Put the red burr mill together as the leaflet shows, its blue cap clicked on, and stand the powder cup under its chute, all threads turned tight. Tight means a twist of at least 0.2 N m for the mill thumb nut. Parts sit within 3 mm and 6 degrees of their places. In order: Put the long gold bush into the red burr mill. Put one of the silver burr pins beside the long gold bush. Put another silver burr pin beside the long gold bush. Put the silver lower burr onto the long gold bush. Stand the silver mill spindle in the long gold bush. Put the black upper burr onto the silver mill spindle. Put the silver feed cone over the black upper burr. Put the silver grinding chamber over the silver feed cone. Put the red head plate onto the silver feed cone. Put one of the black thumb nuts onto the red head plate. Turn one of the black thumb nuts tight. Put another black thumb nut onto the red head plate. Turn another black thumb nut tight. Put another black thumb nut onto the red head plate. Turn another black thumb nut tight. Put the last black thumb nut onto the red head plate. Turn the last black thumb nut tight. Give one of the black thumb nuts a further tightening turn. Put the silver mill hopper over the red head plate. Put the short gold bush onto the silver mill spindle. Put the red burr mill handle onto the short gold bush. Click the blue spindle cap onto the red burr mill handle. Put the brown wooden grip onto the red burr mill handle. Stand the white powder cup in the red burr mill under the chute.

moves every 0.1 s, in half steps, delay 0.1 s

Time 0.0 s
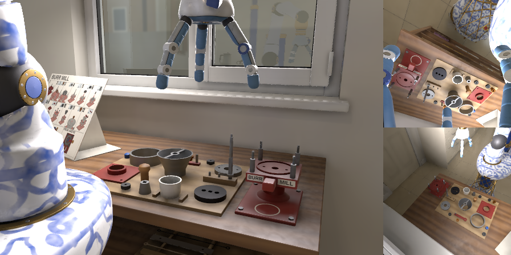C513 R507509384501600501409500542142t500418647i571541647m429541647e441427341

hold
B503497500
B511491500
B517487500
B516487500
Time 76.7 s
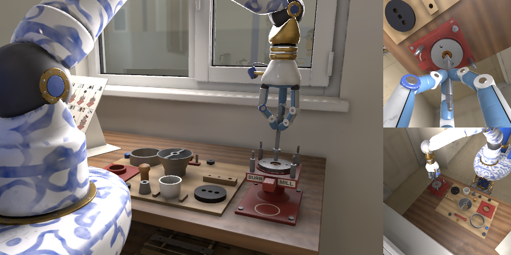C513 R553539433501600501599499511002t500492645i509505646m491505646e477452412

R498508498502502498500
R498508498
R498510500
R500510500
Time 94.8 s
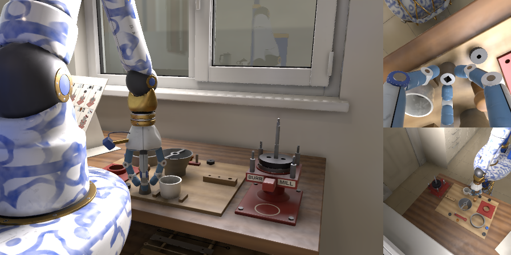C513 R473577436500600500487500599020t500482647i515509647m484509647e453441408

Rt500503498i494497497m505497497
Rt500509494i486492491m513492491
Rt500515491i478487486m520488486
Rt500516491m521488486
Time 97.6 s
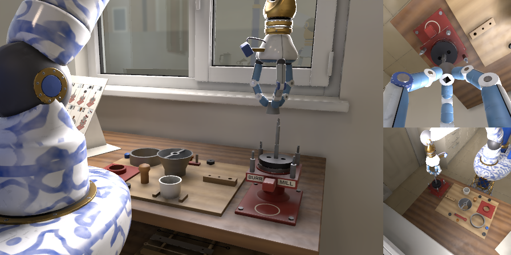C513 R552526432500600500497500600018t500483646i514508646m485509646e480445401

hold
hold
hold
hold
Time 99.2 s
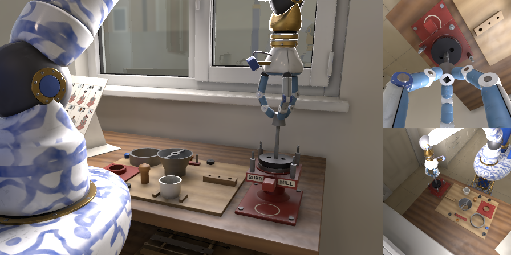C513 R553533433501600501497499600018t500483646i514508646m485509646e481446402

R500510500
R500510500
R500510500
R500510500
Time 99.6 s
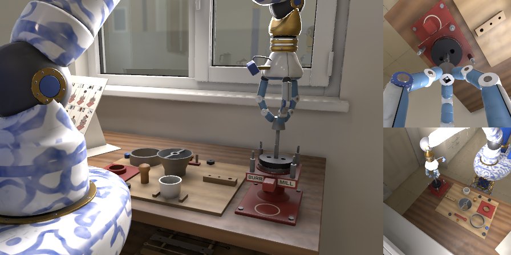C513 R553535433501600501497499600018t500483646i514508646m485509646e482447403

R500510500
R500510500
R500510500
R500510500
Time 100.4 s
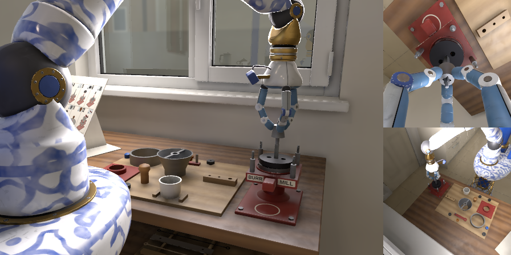C513 R553540433501600501497499600018t500483646i514508646m485509646e483448404

R500510500
R500508500
R500508500
R500510500
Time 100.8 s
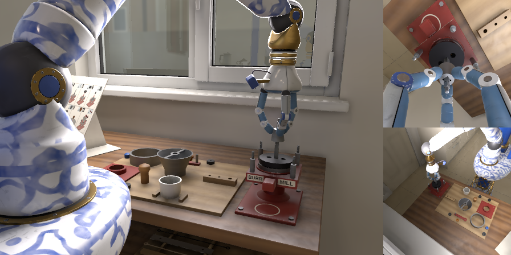C513 R553542433501600501497499600018t500483646i514508646m485509646e483449404

R500512500
R500510500
R500510500
R500510500
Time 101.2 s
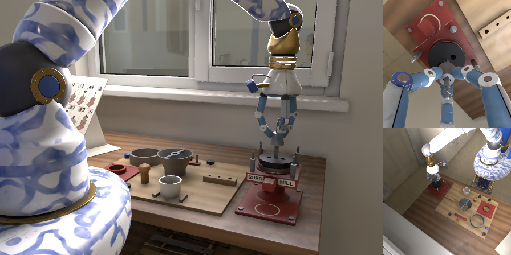C513 R553545433501600501497499600018t500483646i514508646m485509646e484450405

R500510500
R500510498
R500510498
R500510500
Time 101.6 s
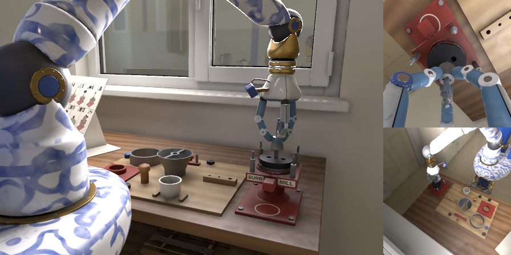C513 R553547433501600501497499600018t500483646i514508646m485509646e484450405

R500510500
R500510500
R500508500
R500510500
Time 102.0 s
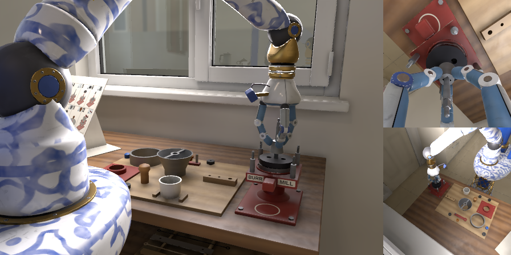C513 R553549433501600501497499600018t500483646i514508646m485509646e485451406

R500510500
R500510500
R500510500
R500510500
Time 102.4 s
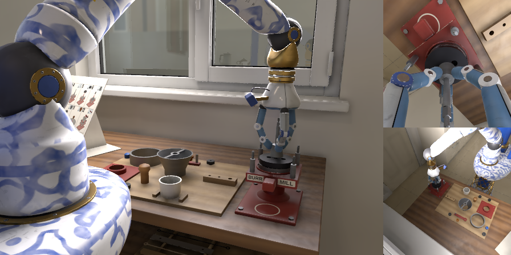C513 R553552433501600501497499600018t500483646i514508646m485509646e486452406

R500508500
hold
Rt500508496i490494495m511494494
R500498500t500499500i499500500m501500500
Ri501501500m499500500
Rt500499500i501501500m499501500
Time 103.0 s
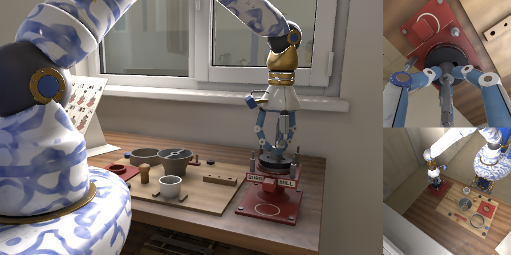C513 R553553433501600501497499600022t500481646i516509647m483510647e486452406

Rt500499500i501501500m499501500
Rt500498500i502501500m498501500
Rt500494500i506504500m495503500
Rm496502500
Rm497502500
Ri502501500
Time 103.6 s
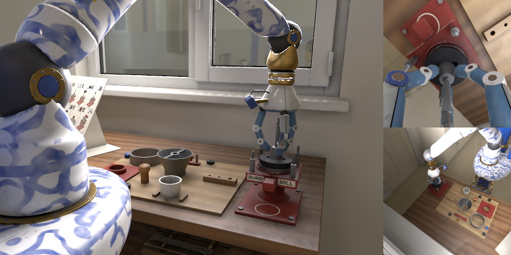C513 R553553433501600501497499600033t500475646i521513647m479512647e486452406

hold
hold
R498490502t500494500i505503500m495503500
R492474505t500488500i510506500m490506500
R475466516t500484500i514508500m486508500e472486504
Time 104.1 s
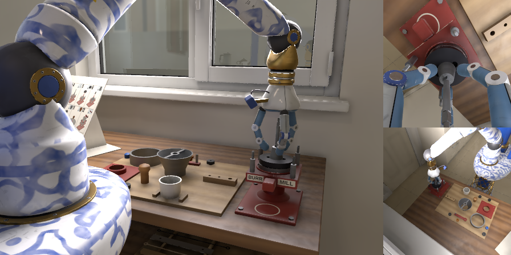C513 R552550433501600501497499600044t500470646i526515647m474515647e485451406

R451474534500502500500t500482500i516509500m484509500e459484509
R428486552498506500500t500482500i517509500m483509500
R416496559498508500500t500482500i517509500m483510500
R413504561500510500500t500482500i517510500m483510500
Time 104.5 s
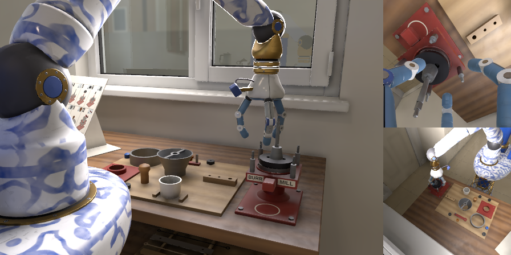C513 R541546442501600500500500600082t500450646i542524647m458524647e474447408

R412510559500512502500
R412512559500512502500t500493500
R413516561500512500500
R413518561500512500500
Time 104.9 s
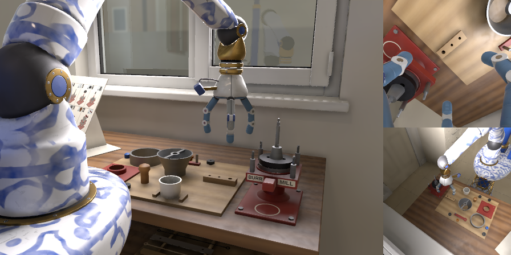C513 R522549455501600501509499600113t500435646i556532647m444532647e464447412

R413518561500512502500e454510528
R415520561500512502500
R413522561500512500500
R412524559502512500500
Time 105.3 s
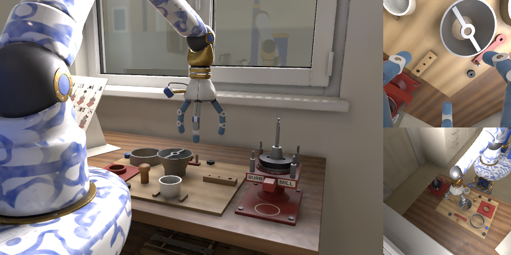C513 R503553468501600500518500598114t500435647i556533647m444532647e454449418

R412524559502512500500
R413524561500512502500
R412526559500512502500
R418528557502510500500
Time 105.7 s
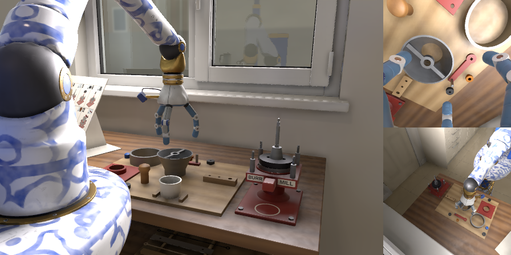C513 R481559483500600500528500596114t500435647i556533647m444532647e445455423

R420528556502506500500e456538528
R432526550500504500500
R449522534
R470516520
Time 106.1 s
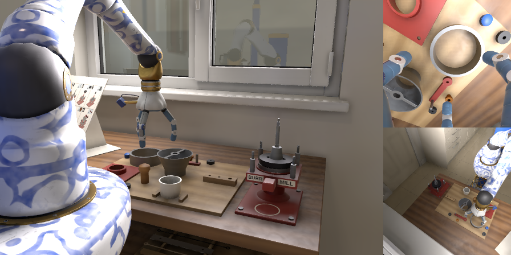C513 R468564492501600500532500595114t500435647i556533647m444532647e437462429

hold
hold
hold
hold
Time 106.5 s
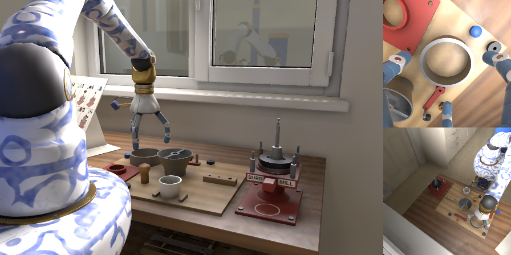C513 R465566494500600500532500595114t500435647i556533647m444532647e437463429

hold
R498514498
R498530498
R500538498
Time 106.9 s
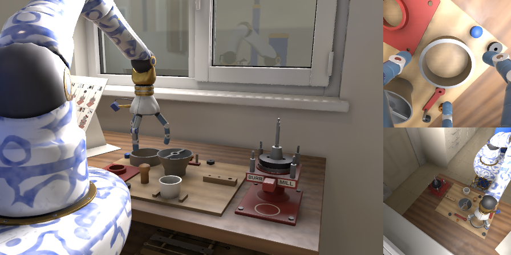C513 R465569494500600500532500595114t500435647i556533647m444532647e437465430

R500536500
R500528500
R500520500
R500510500502500500500
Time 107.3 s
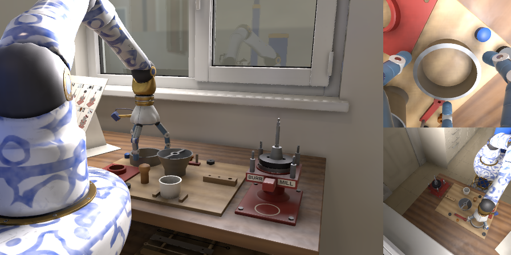C513 R465575494500600500531500595114t500435647i556533647m444532647e438468432

hold
hold
Rt500505500i498499500m502499500
Rt500511500i494496500m507496500
Rt500513500i490494500m510494500
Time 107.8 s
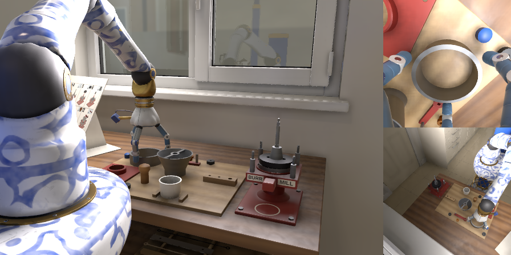C513 R465576494501600501532499595108t500439647i554532647m446531647e438468432

Ri490494500m510494500
Rt500502500m508496500
Rt500514499i478487498m522487498
Rt500526497i464479493m536479493
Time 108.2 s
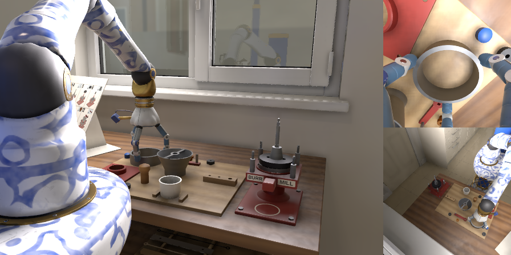C513 R465576494501600501532499595098t500444647i550528647m451528647e438468432

Rt500527496i463479492m537479492
hold
Rt500527496m536480492
hold
Rt500526497i465481493m535480493
Rt500525497i466481493m534481493
R500496500t500524498i467482494m533481494
R500478500
R502456498
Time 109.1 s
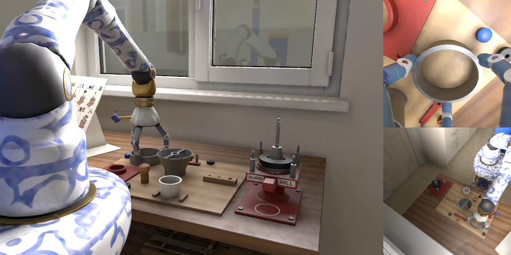C513 R465574494501600501532499595097t500444647i550528647m451528647e438467432

R508430493
R519412486t500525496i466481493m533481493
R536410475
R551416464
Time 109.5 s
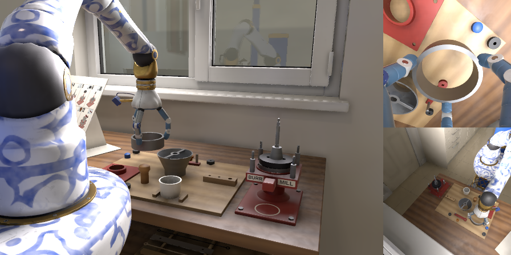C513 R469557491501600501532498595097t500444647i550528647m451528647e439457425

R563424457498502500500e519458464
R570432452498504500500e521462466
R574440448t500524498i467482494e527464466
R576446446498504500500e530470468
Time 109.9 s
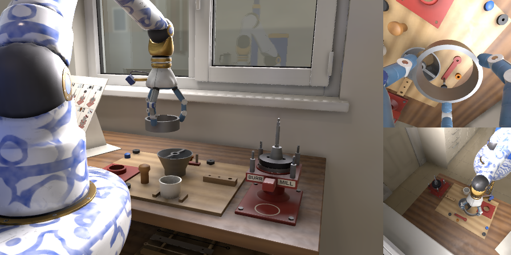C513 R483543481500600501533499594097t500444646i549528647m451528647e444448417

R580448446i468482494m532482494e532474469
R582454445500502500500t500524497e532478471
R582458443500502500500t500525497i467481494m533481494
R582460443498504500500i466481493m534481493
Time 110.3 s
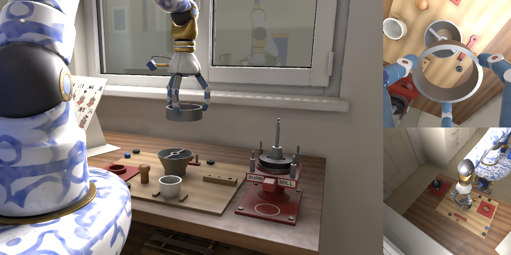C513 R501533469500600501535499594097t500444647i550528647m451527647e451443410

R584464443
R584470443500504500500
R586472441
R585474439500502498500
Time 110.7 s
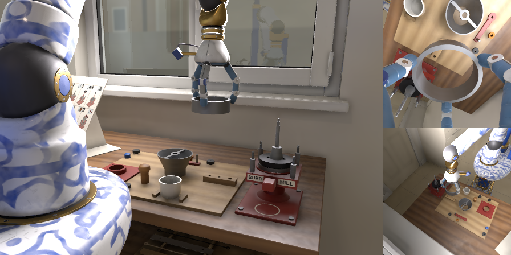C513 R519526456500600501537499593097t500444647i549528647m451527647e459441406

R587480439498504498500
R588486441
R586496441500502500500e542514503
R585506439500502500500
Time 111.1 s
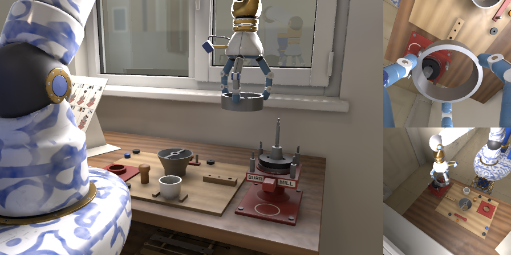C513 R540523441500600501539499592097t500444647i549528647m451527647e469443405

R580522446
R567540455500502498500
R544564468
R521582484m533480493
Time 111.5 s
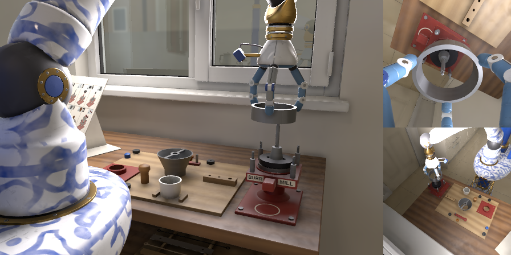C513 R552532433500600500540500592097t500444647i549528647m451527647e479448406

R504590496
R500590500
R498574500
R498550500
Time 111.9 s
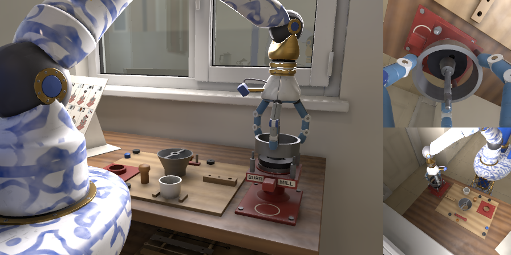C513 R553551433500600500540500592097t500444647i549528647m451527647e483453410

R498526500
hold
hold
hold
R500500500
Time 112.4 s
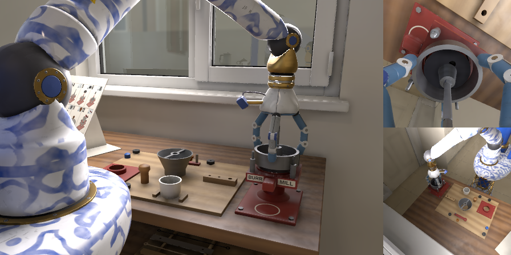C513 R553554433501600500540499592097t500444647i549528647m451527647e484455410

R500506500
R500510500
R500510502498500500500i467480493e499510510
R498508502e499510510
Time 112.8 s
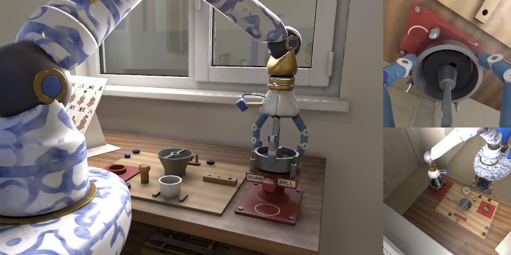C513 R553556433501600500540500592097t500444647i549528647m451527647e484456411

R498506500e498504506
R500504500
R500504500
hold
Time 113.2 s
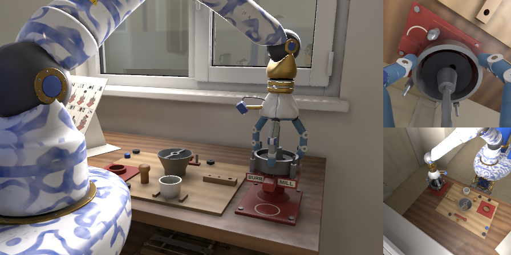C513 R553558433501600500540500592097t500444647i549527647m451527647e484457412

hold
R500500500t500513500i483490499m517490499
R500500500t500501500i500500501m500500501
R500498500t500499500i501500500m499500500
Rt500499500i501501500m499501500
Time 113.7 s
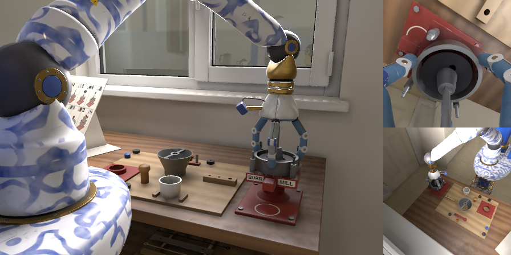C513 R553558433501600500540500592101t500442647i551528647m449528647e484457412

Rt500498500i501501500m499501500
Rt500498500i502501500m498501500
Rt500494500i505503500m496503500
Rt500495500i503503500
Rt500497500
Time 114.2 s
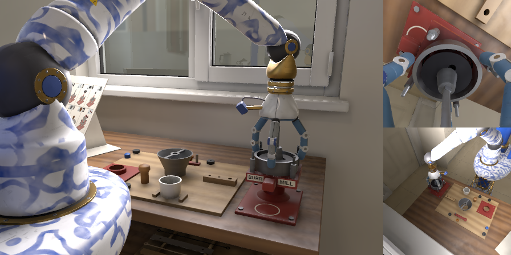C513 R553558433501600500540500592110t500437647i555531647m445531647e484457412

Ri500501499
Rm500501499
R500488500
R500468500
R494452500
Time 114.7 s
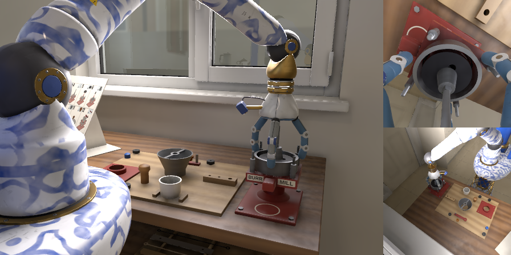C513 R553556433501600499540500592111t500436647i555532646m445532647e483455412

R484444503
R465448511t500506499i495497500m505497500
R435460521t500511499i490494500m510494500
R412472529t500511500i489494500m511494500
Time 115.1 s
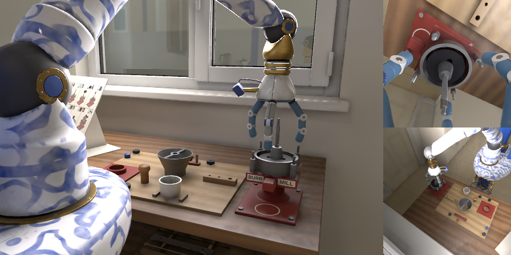C513 R547545435501600500540500592106t500439647i553531646m447531646e475448408

R404484532t500508500i489494500m511494500
R400490532i489494500m511494500
R400496532500498502500t500504500i491495500m509494500e439476491
R398500534t500505500i496497500m504497500
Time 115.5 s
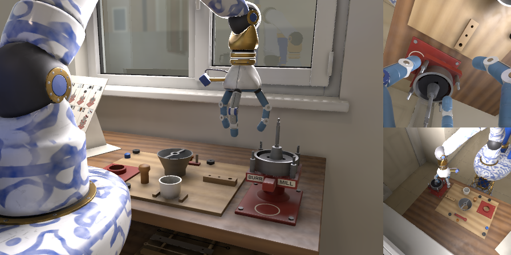C513 R526542441501600500540499592079t500449646i540523646m460523646e462441406

R398502534t500509500i497498500m503498500
R400506532t500503500i495497500m505497500
R400510532t500511498i483490496m517490496
R402512532500498500500t500503500i499500500m501500500
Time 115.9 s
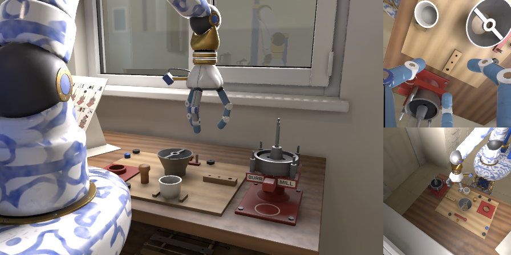C513 R504543449501600500540499592066t500456646i534520646m466520646e451438403

R400514532t500508499i494497499m506497499
R400516532500498502500t500498501i508505502m492505502
R400520532
R404524532t500497501e459508509
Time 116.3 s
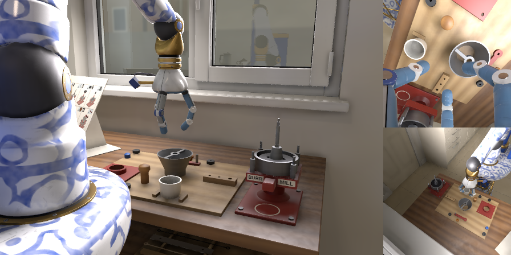C513 R483546456501600500538499592057t500462646i531518646m470518646e442437402

R404530532e457514515
R406536530e459516517
R410540529502498502500e462520521
R416550527
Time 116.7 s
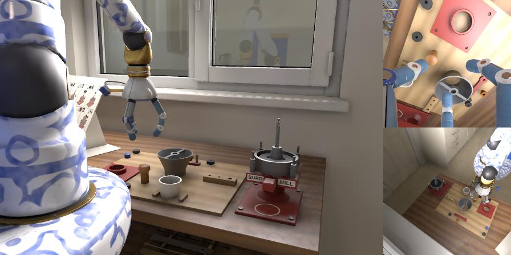C513 R462553463500600500538499592064t500459647i535520647m466520647e433441406

R428560524
R449560516
R473550508
R490534503
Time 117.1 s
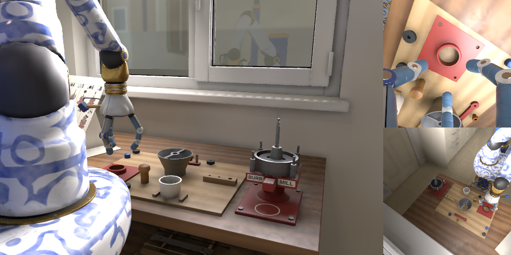C513 R448566467500600501537499593064t500459647i535520647m465520647e427447413

hold
R500502500500500500500
hold
hold
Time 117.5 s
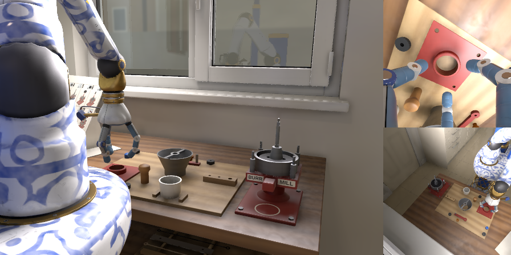C513 R447569468500600501537499593064t500459647i535520647m465520647e427448414

R502514500
R502530500
R500538500
R500538500
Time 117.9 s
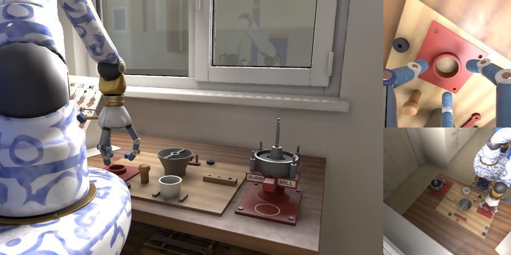C513 R447573468500600501537499593064t500459647i535520647m465520647e428451417

R500528498
R500520500
hold
hold
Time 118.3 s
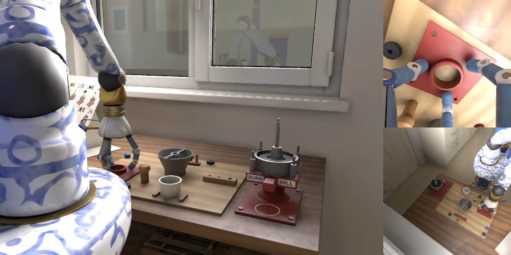C513 R447579468500600501537499593064t500459647i535520647m465520647e428454420

hold
R500500498t500506500i495497500m505497500
Rt500511500i490494500m510494500
Rt500512500i490494500m510494500
Rt500504499i496497499m504497499
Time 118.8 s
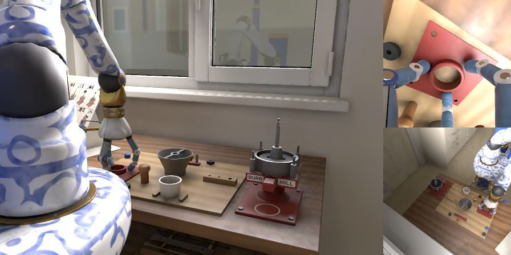C513 R447579467500600501537499593051t500466647i529517647m471517647e428453420

Rt500513495i485491493m516491493
Rt500523490i472484485m528484485
Rt500528487i467481480m533481480
Ri468481482
